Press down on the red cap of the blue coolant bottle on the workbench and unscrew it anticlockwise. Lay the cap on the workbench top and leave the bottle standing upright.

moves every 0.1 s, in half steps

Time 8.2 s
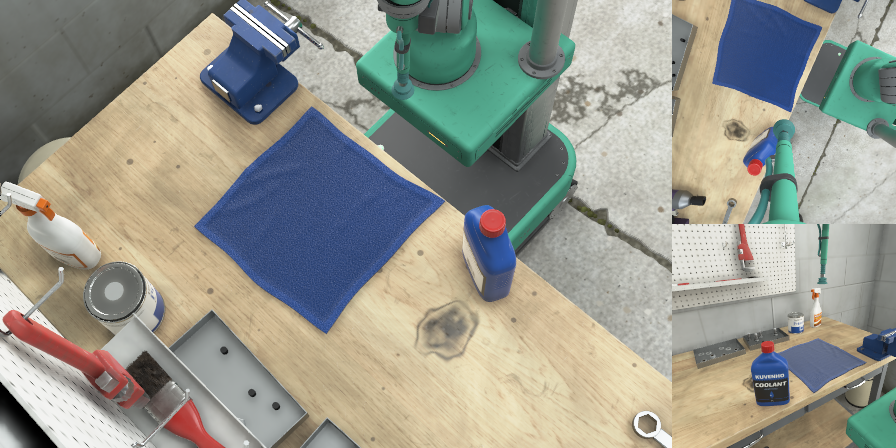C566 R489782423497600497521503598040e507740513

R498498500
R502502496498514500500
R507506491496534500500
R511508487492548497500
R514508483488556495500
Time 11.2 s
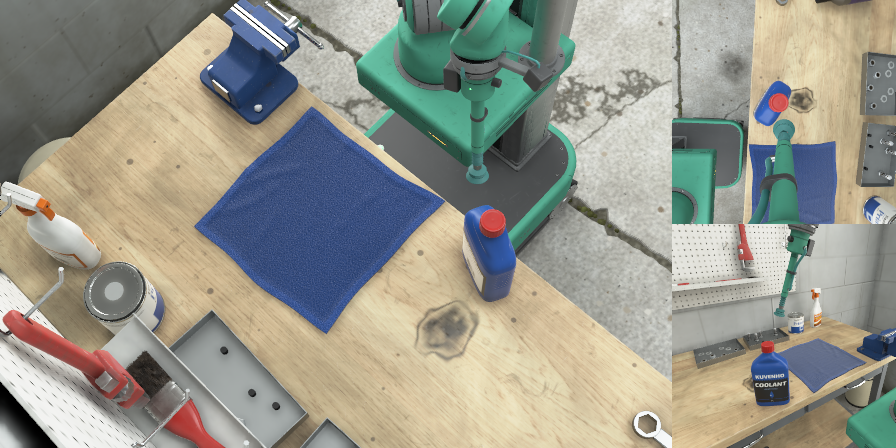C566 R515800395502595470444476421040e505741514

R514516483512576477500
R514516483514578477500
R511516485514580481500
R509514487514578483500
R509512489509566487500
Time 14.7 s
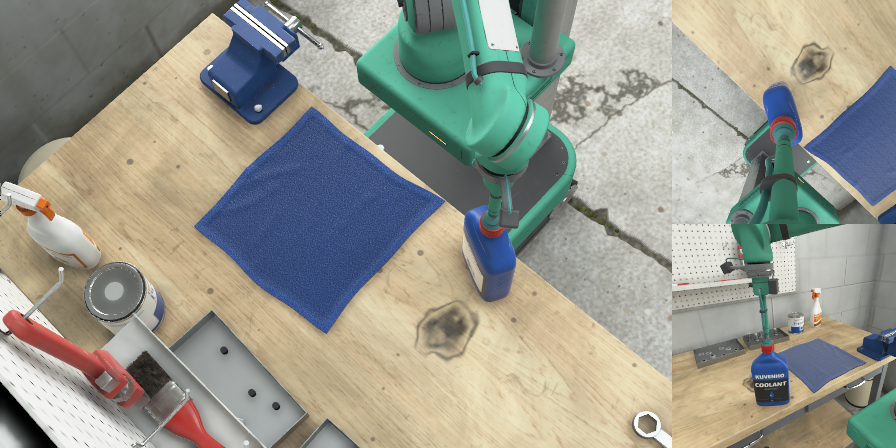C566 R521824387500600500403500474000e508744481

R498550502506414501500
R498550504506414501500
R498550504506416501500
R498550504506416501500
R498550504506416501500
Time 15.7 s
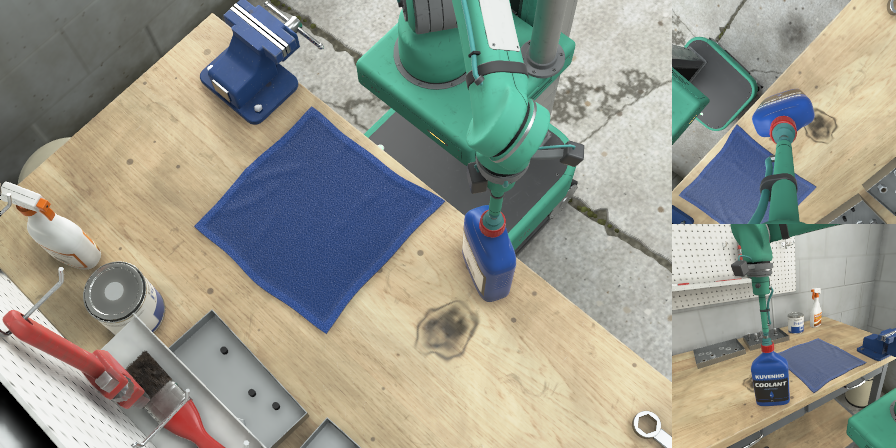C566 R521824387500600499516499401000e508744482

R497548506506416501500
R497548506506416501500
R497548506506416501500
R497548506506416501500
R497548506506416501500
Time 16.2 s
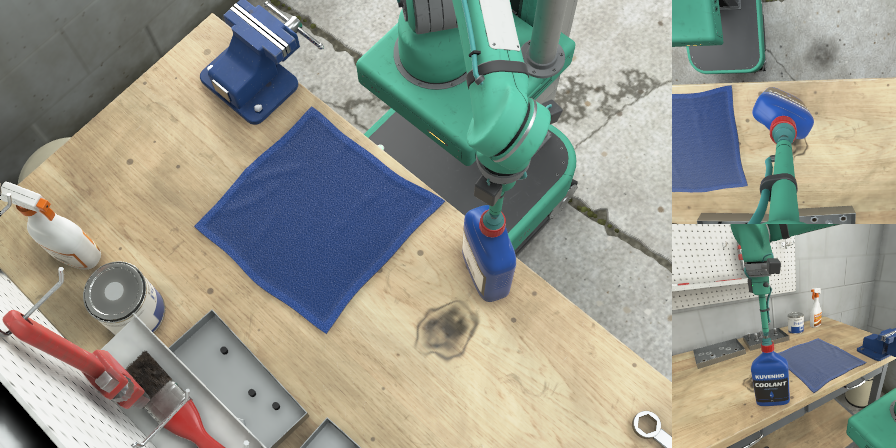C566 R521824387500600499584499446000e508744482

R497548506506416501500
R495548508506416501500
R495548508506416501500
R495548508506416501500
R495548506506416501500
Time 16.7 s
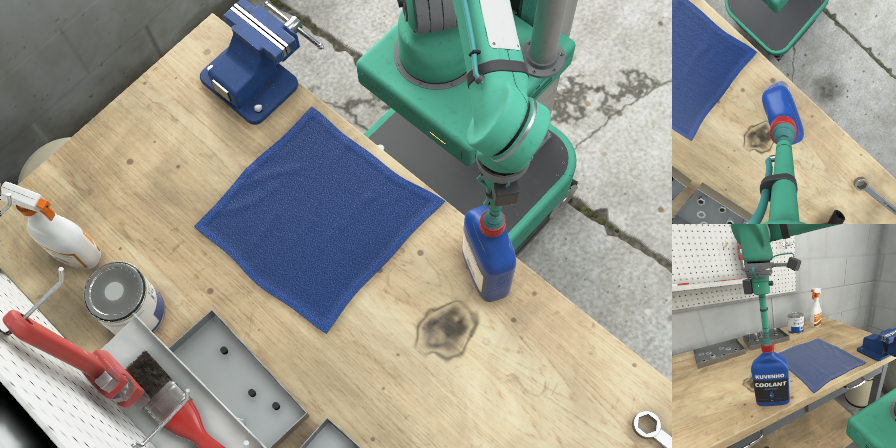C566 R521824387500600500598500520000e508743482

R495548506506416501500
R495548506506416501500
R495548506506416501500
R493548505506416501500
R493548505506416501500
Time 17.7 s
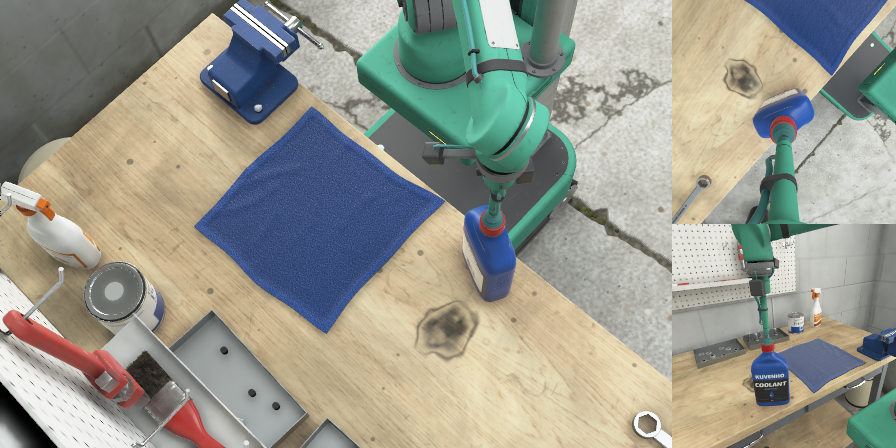C566 R521823387500600500484500599000e508743482

R496548504506416501500
R496548504506418501500
R496530504504442500500
R496508502500476500500
R496484502
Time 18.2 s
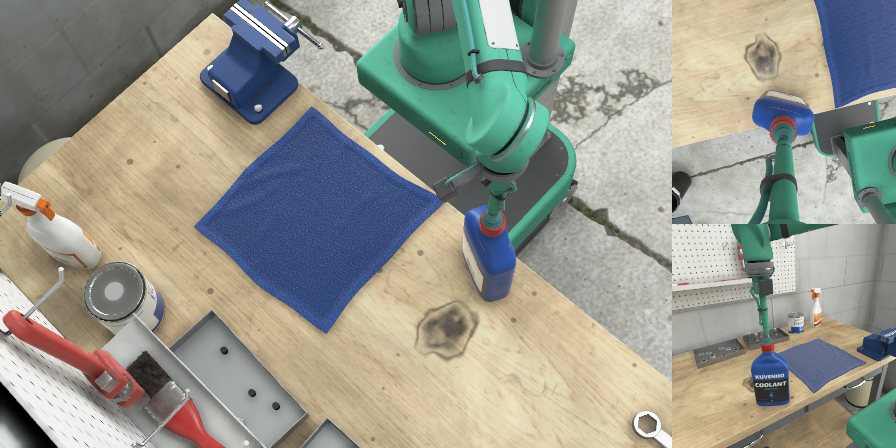C566 R521823387500600500434500575000e508743482

R496460502
R498440500
R498436500
R500456500
R500484500
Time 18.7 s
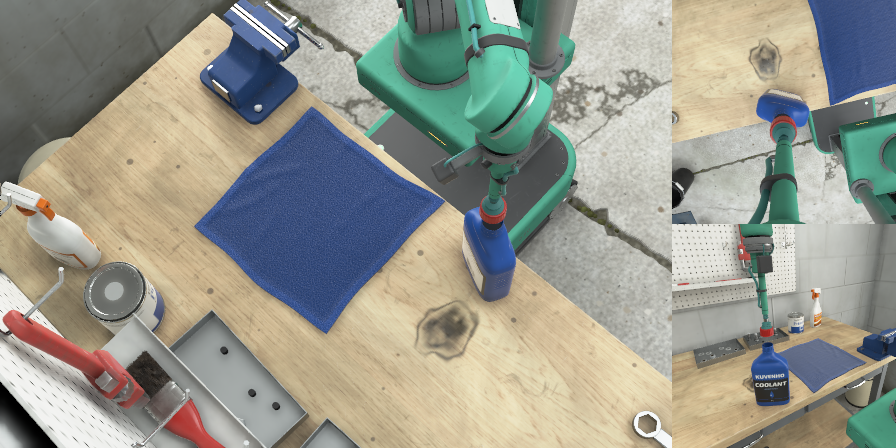C566 R520810388500600500434501575000e508743483

hold
hold
hold
hold
R498502498
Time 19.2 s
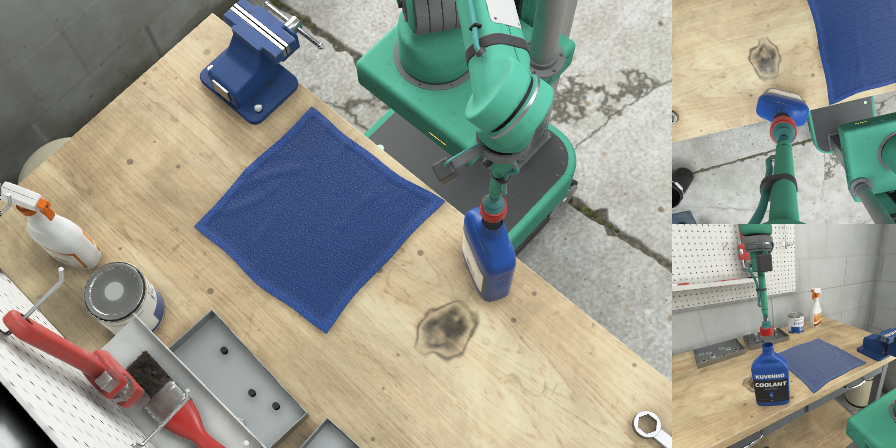C566 R521810388500600500434500575000e508743482

R498502496
hold
hold
hold
R472498496490500499500
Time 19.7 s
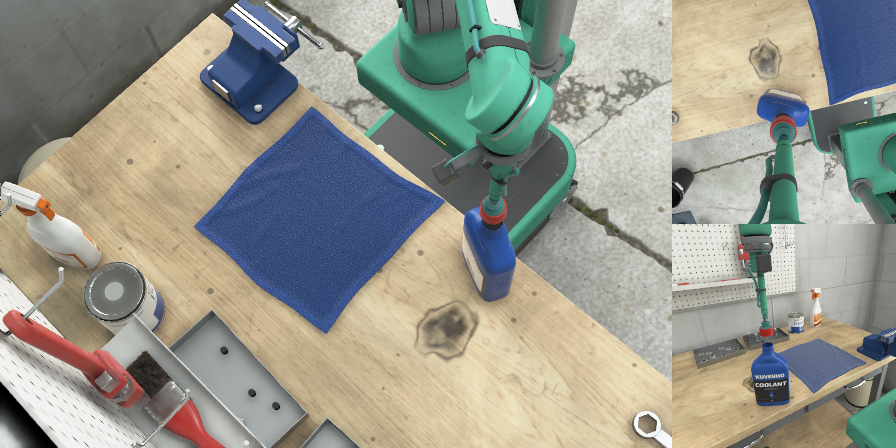C566 R520810387500600500434500575000e508743482

R445496489482500500500
R423504485474500500500
R415520482470500501500
R421540485468500503500
R435556486469500507500
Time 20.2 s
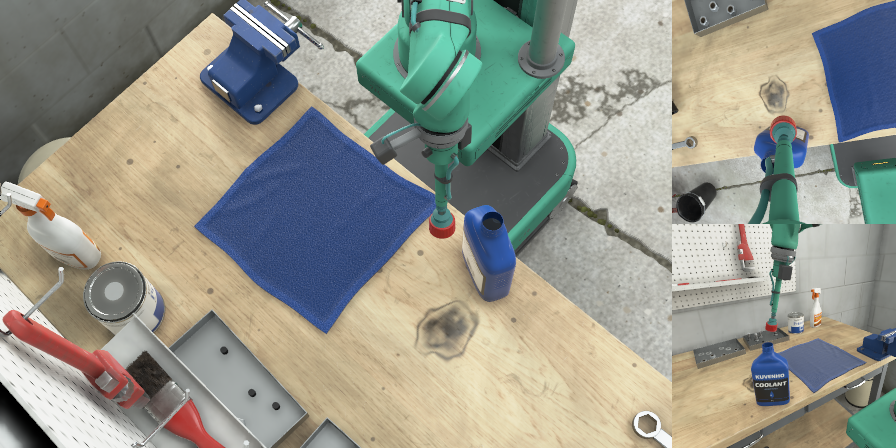C566 R500816384500596474434520572000e505741497

R449572487479500506500
R459584488490500505500
R469594489
R479596492500500502500
R484596495510500501500e494500449
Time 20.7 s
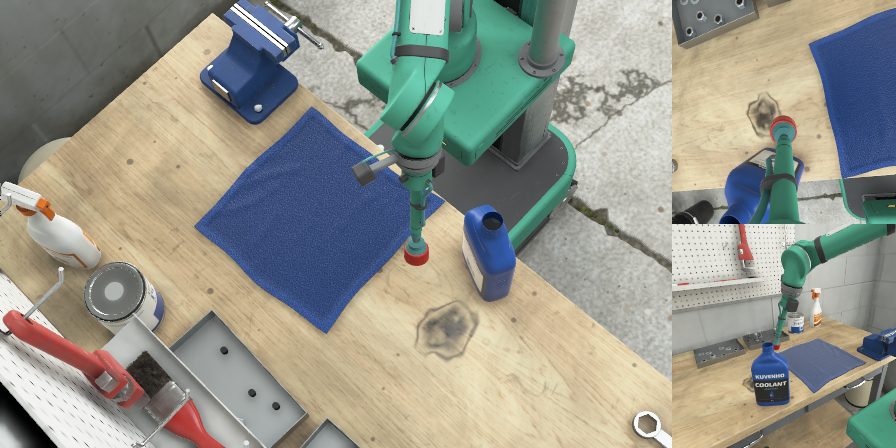C566 R491840382497595468433522571000e505742499

R490596495522500500500
R492598495530500499500
R496598496532500497500
R498588498528500496500
R498578500524500496500
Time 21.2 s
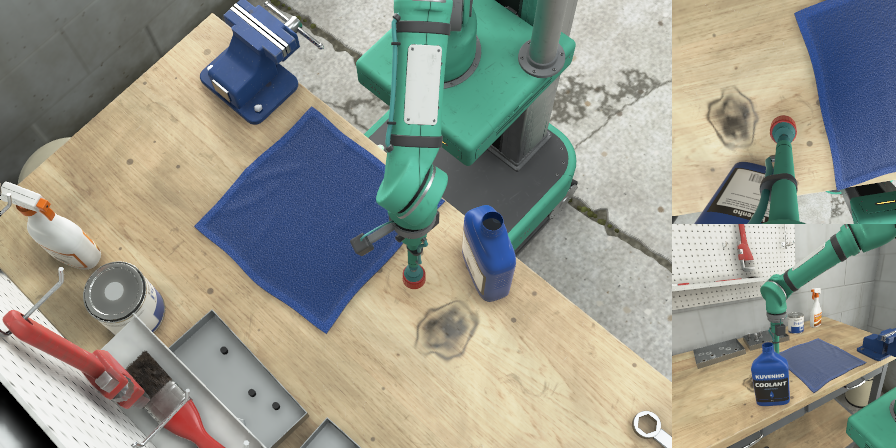C566 R490866381499600495433503575000e501747473

R498560500514500497500
R498544498
R500526500500500500500
R500518502
hold
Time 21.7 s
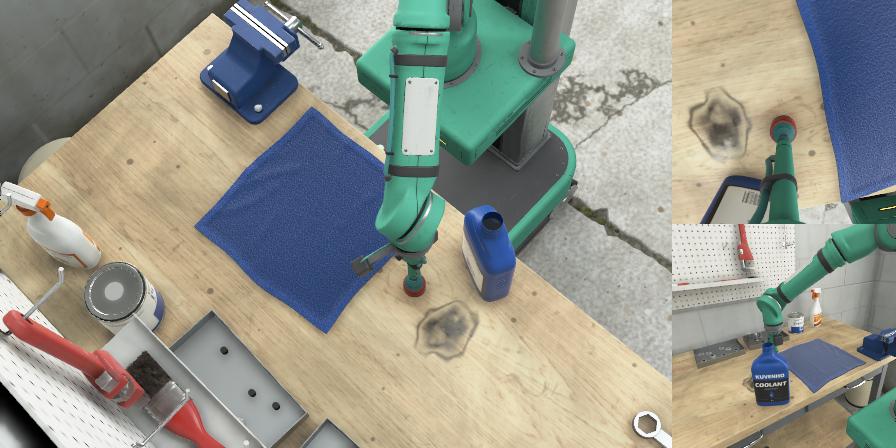C566 R490874381500600499433501575000e500750464

hold
R500504500500500500530
R500502500
R498498500
R498494500
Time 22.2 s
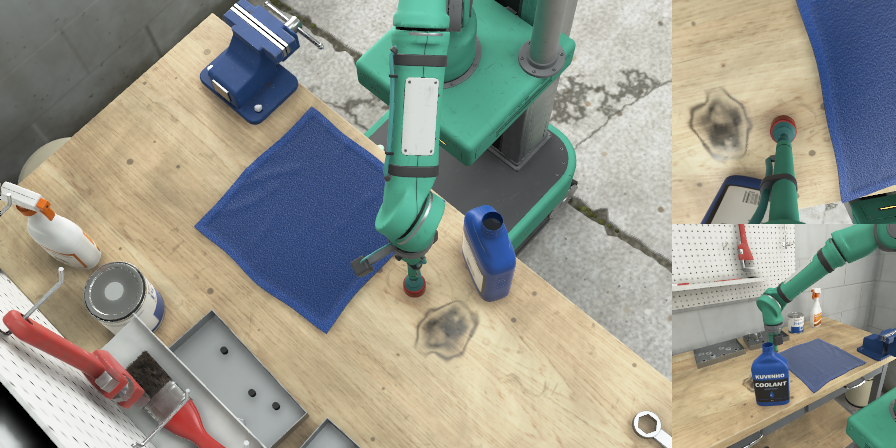C566 R490874381500600499434501575040e500750464

R500482502
R500466502
R498446504492500501500
R493426505482500502500
R485410511476500504500
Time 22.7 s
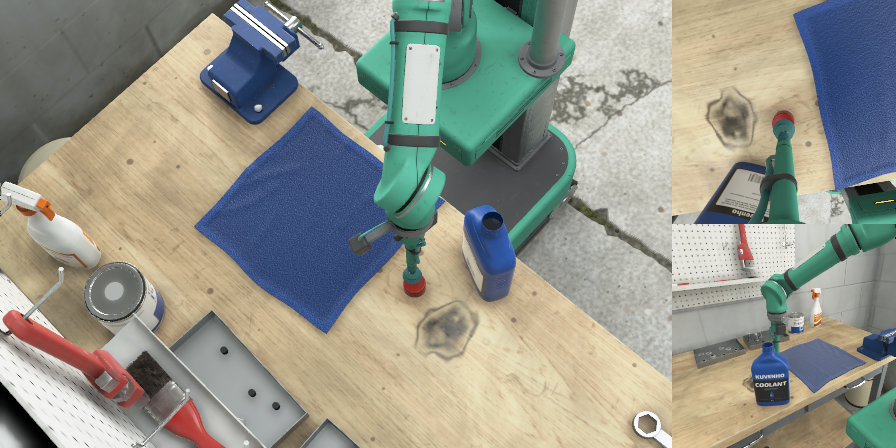C566 R489861381499600490433506574040e501746473

R478406516476500504500
R470406521475500506500
R464412525477500506500
R466428523481500506500
R472446520486502505500
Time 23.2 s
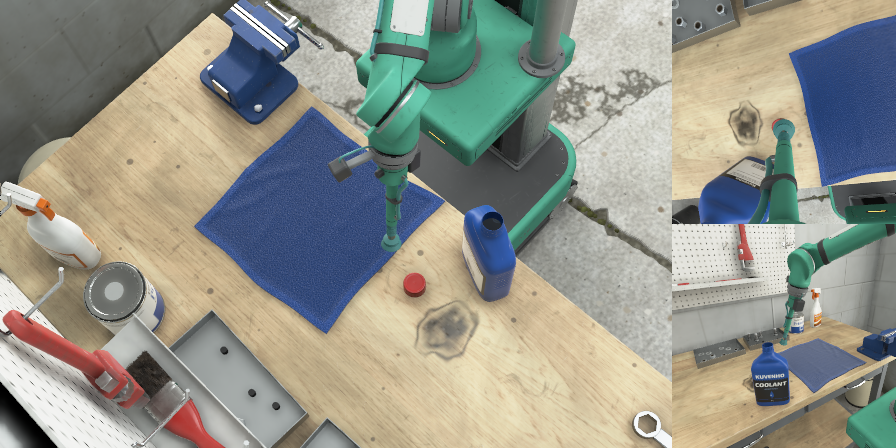C566 R481839387494595470433519572040e504741500

R483472511
R494490503
R498500500
hold
hold
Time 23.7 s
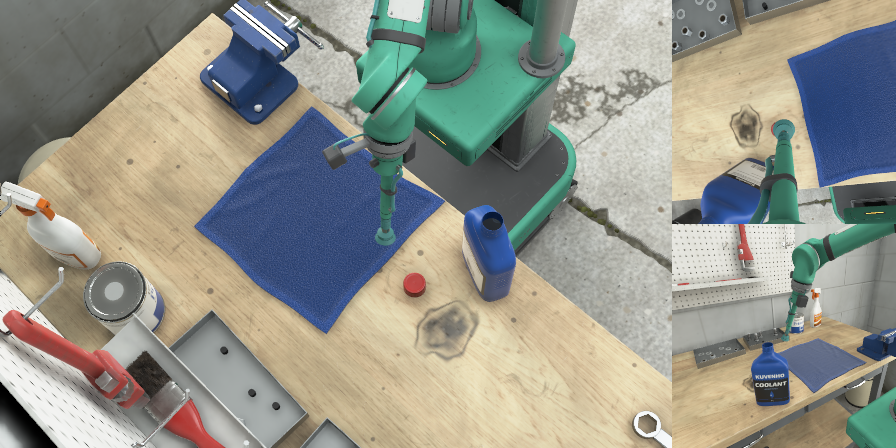C566 R479836388493594468433519572040e505741504

hold
R500498502
hold
hold
hold
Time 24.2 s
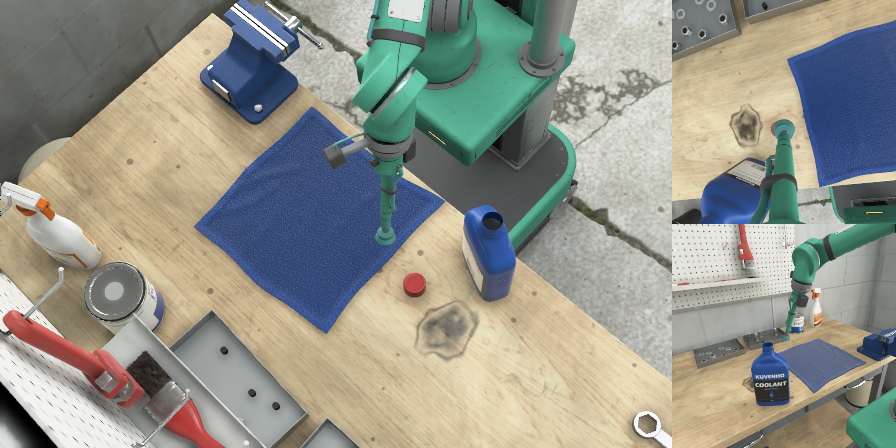C566 R479836388493595468433519572040e505741504

done
